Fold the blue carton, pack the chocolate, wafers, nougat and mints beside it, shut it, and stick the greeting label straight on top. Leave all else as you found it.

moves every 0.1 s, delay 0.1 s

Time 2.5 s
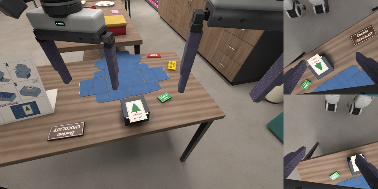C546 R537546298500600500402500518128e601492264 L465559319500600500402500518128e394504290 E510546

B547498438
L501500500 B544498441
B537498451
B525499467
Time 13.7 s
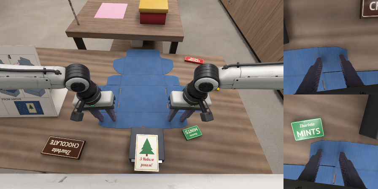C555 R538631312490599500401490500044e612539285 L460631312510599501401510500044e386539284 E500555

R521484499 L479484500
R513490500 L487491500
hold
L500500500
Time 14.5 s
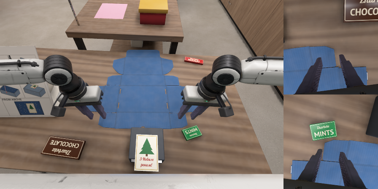C555 R544627313489599500401489500044e615538283 L454626312511599500401511500044e383537282 E500555

R482527506 L521519506
R494518502 L520518505
R500509500 L513516502
L505514501
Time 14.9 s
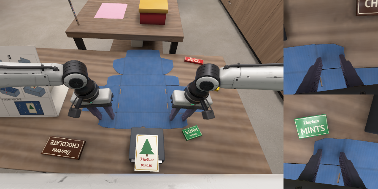C555 R538635314490600500400490500044e610542287 L462633314511599500401511500044e390540287 E500555

R500507497 L500510501
R500507494
R500507491 L500508498
R500507489 L500508495
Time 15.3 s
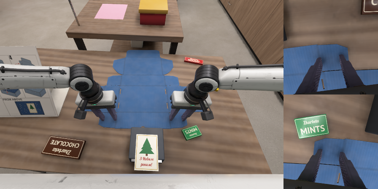C554 R538635315491600502400491500044e610542287 L463635315509600500400509500044e391542289 E500555

R500507489 L500508492
R500506491e501500499 L500508490
R500500493 L500508490
R502492494 L500506491
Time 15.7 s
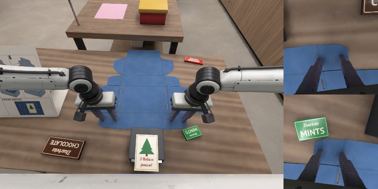C555 R538635313491600501400491500044e610541287 L463635314509600502400509501044e390542288 E500555

R516479497 L500500493
R528470501 L497492494e496494497
R521480500 L483480497e485486488
R507493499 L472471500
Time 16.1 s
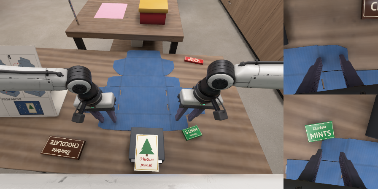C555 R544627311490599500401490500044e616537281 L463633311510600500400510500044e390540287 E500555

L479480501
L493494500
L500500500
L500500500
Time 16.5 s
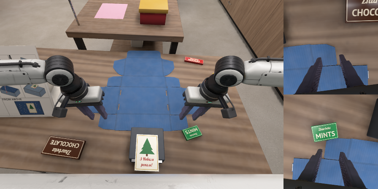C555 R546626311489599500401489500044e618536279 L455626312511599500401511500044e383536281 E500555

R500503500 L500503500
R499516501500501500500 L501516502500501500500
R498529501 L502529504500502500500
R497527500500501500500 L502527504
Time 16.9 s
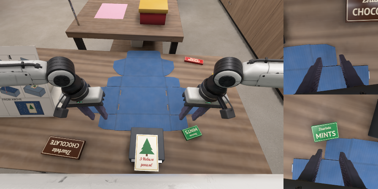C555 R546629311490599500401490501044e617538280 L455628312511599500401511501044e383537282 E500555

R498516500 L503517501
R498507500 L502507500
hold
hold
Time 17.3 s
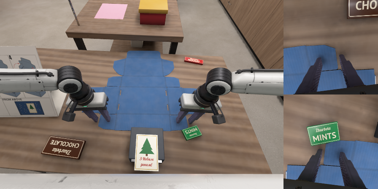C554 R545636312490600500400490502044e615541282 L456636313510600500401510502045e386541284 E500555

R493502500 L508504499
R488501501 L513502499
R488501501e495498506 L514502499
R493499500 L509500500e503498503
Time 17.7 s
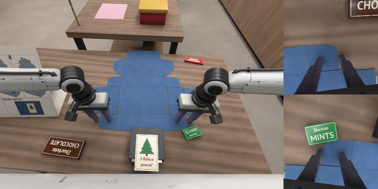C555 R543636312491600500400491502045e614542283 L457636313509600500400509502046e387541285 E500555

R493492500 L509493500
R492484500 L510485500
R489477500 L512477499
R488476500 L513476499
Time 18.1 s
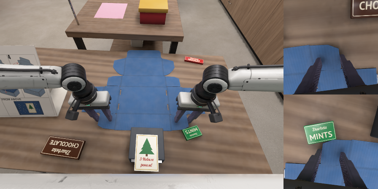C555 R543633311492600500400492502046e613539284 L458633313508600500400508501047e388539286 E500555

R497491500501500505500 L503491499500500495500
R509510500501500506500 L492510500500500494500
R510521500500500505500 L490521500500500495500
R504521500500500504500 L496521500500500496500
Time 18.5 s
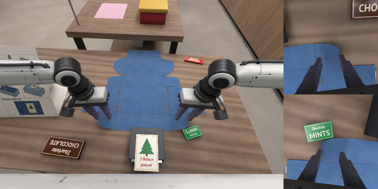C555 R543629311488599500401488502044e616538281 L458629313512599500401512501044e385538283 E500555

R496513500 L504513500
R491502500 L510502500
R488489501 L513490500
R485479500 L515479500e506489507
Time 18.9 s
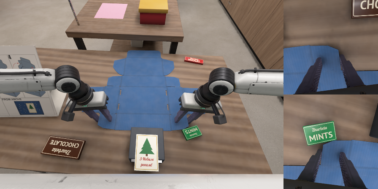C555 R543635311485599500401485502045e616541281 L458635313515599500401515501046e385541283 E500555

R480473500 L520474500
R476475500e492488510 L525475499
R475480501500500503500 L526480499500501497500
R474483501500500503500 L526482500500500497500
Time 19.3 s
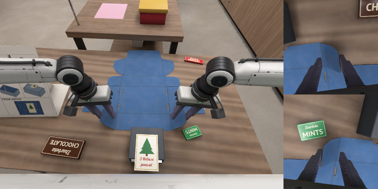C555 R537625311485599500401485502044e614537284 L464625313515599500401515501045e387537286 E500555

R472488500500500505500 L528487499500500495500
R471493501500500507500 L530493500500500493500
R470500501500500510500 L531501499499500490500
R470506501501500513500 L530506499499500487500
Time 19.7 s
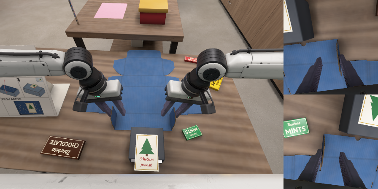C555 R525619312479598500402479502044e609536288 L476619312521598500402521502045e392536290 E500555

R474513500501500514500 L525513499500500486500e496516495
R480518500500500513500 L520518500501500486500e495517493
R487524500500500509500 L513524500500500491500
R495522500500500503500 L505522500
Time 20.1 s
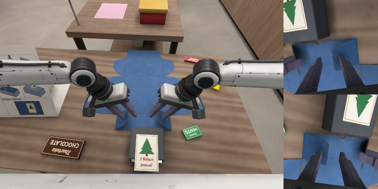C555 R514625312460592501408460502044e609544287 L488625312540592500408540502044e392543289 E500555

R507497500500500498500 L493497500500500503500
R517471500500500494500e506479499 L483471500500500506500
R521466500500500491500e506473500 L479466501501500508500
R521474499500500490500 L479475500500500510500
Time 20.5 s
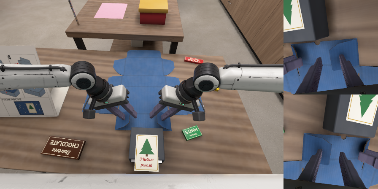C555 R516624312461592501408461502044e610543286 L485624312539592499408539501044e391543288 E500555

R521480500500500490500 L479480501500500511500
R521482502499500490500 L479481504500500510500
R520488518499500492500 L481487519500500507500
R518494535500500495500 L483495536500500505500
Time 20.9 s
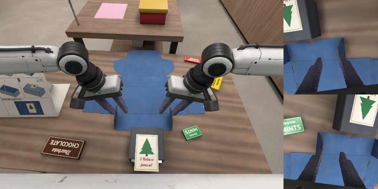C555 R525614312475597501403475502044e611534286 L476614313525597500403525502044e390535288 E500555

R517498544 L485498544499500503500e510495508
R517498545500500498500 L485497545500500502500e512495509
R517498544500500497500 L485497544501500503500
R516498544500500497500e486497511 L485500544501500503500
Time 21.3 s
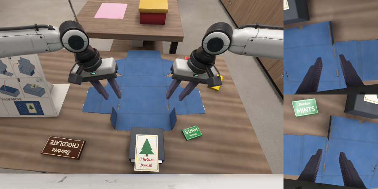C555 R533612329480598500402480502044e608533289 L469612330519598499402519501044e393532291 E500555

R517503543500500497500e484499511 L484504544500500503500
R517509542501500497500e483504511 L485509543500500503500
R517517540501500497500e480509512 L485517541501500503500
R516523538501500497500e477512513 L485523539501500503500
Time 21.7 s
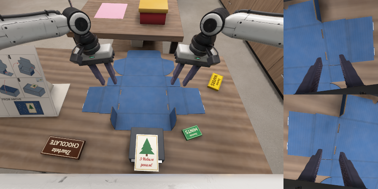C555 R540613348484599500401484502044e601533294 L462613349515599499401515502044e402534296 E500555

R515527537501500497500 L486527537501500503500
R514527533501500497500 L487526534501500503500
R509517520 L492516521
R504506507 L497506507
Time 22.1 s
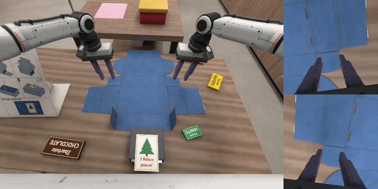C555 R546623364488599499401488501044e589540299 L456623365512599498401512502044e414540301 E500555

hold
hold
R499517501 L501517502
R498531501 L503531502
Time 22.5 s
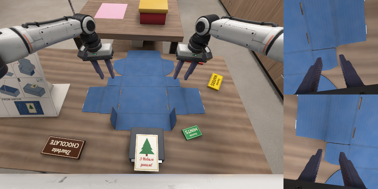C555 R547625365489599500401489501044e588541300 L456625367511599499401511502044e416541302 E500555

R497529501 L504529501
R497516501 L504516500
R492506500 L509506500
R488502500 L513503499
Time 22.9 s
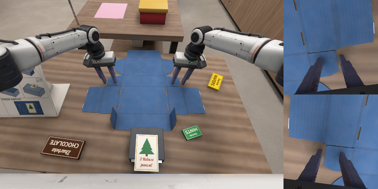C555 R546635366489599500401489501044e584547300 L457635367511599499401511502045e420547302 E500555

R489502500 L513503499
R493500500500500500500 L509501499500500499500
R493493500 L509494499
R492485500e502489501 L510486499e497489502
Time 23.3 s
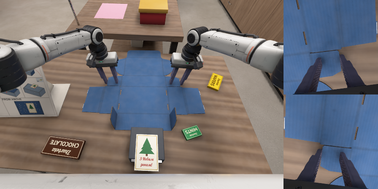C555 R544635366491600500400491502045e582547301 L459635368508600500400508501046e422547302 E500555

R488477500 L513477499
R487476500500500503500 L514476499
R497491499500500505500 L504491499500501495500
R509510499500500506500 L493510499500501494500
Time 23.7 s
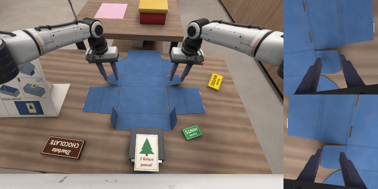C555 R543627366491600501400491502045e583542302 L460627368508600500400508501046e421542303 E500555

R510521500500500505500 L491521500499500495500
R504521500500500503500 L496521501500500496500
R496513500 L504513500500500498500
R490502500 L509502500
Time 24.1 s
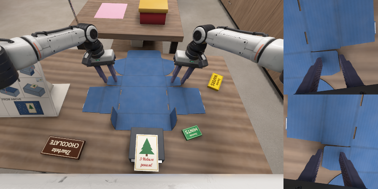C555 R545634366485599500401485502044e586546300 L458634367515599500401515502044e418547301 E500555

R487489501 L513490500
R484479501 L516479500
R479473500 L521474499
R475475500500499503500e495486504 L525476499
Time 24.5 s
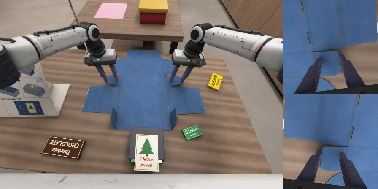C555 R542629366487599501401487502046e585543301 L461629368514599500401514501047e420544303 E500555

R473481500 L528480499500501497500e508488504
R474484501500500503500 L527483499500500497500
R471487500500500505500 L529487499500500495500
R471493500500500507500 L530493499500500493500
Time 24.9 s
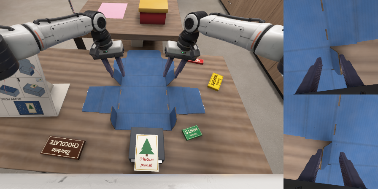C555 R531621366483598500402483501044e580540303 L473621367517598500402517502045e424540304 E500555

R470500500500500510500 L530500500500500490500
R470506501500500513500 L530506499499500487500
R474513501501500514500 L526513499499500486500
R480519501501500513500 L520519500500500487500
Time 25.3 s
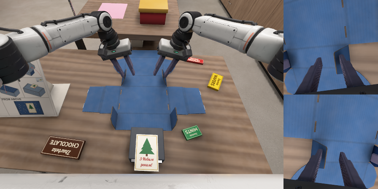C555 R519621366470595500405470501044e578543303 L484621367530595499405530502045e426544304 E500555

R488524501500500508500 L513524500500500492500
R494522500 L505522500
R506497500500500498500e504492500 L494497500500500502500
R517471500500500494500e514476501 L483471501501500506500e485477502
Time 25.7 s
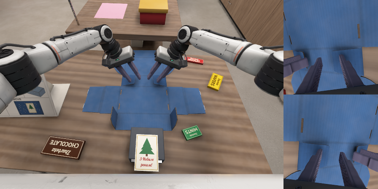C555 R513630366458591500409458501044e576551302 L490630367542591499409542502044e428552302 E500555

R522464500500500492500 L478465501501500508500e485471503
R522474499500500490500 L478474500500500510500
R522481500500500489500 L478480500500500511500
R522481497499500490540 L478481499500500510540
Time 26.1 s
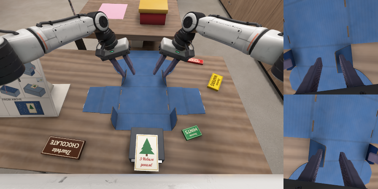C555 R521618366468595501405468501044e581542302 L482618367532595500405532502044e423542303 E500555

R528484488499500492540 L471484490500500508540
R535489479500500494540 L464489480500500506540
R539493474500500495540 L460493476500500505540
R539496473499500495540e536489482 L461496475499500505540e463490485
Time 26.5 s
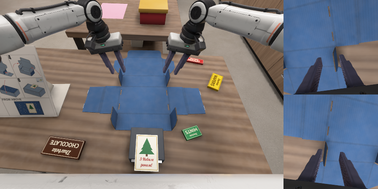C555 R534611361480598501402480501044e590536300 L469611363519598500402519502044e413536301 E500555

R537503474499500495525 L462503475499500504540e466492484
R535511474499500496500 L463512475499500504540
R533520475499500496500 L465519476499500504538
R532525476499500496500 L468524477499500504500
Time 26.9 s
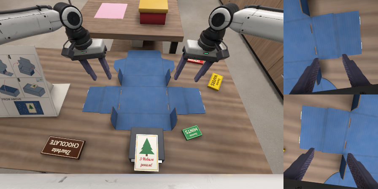C555 R550612350487599501401487502084e605533291 L453612352513599500401513501070e398533294 E500555

R530527477500500497500 L469528479500500504500
R527526479500500497500 L472527480500500503500
R517517487 L483516487
L494506496
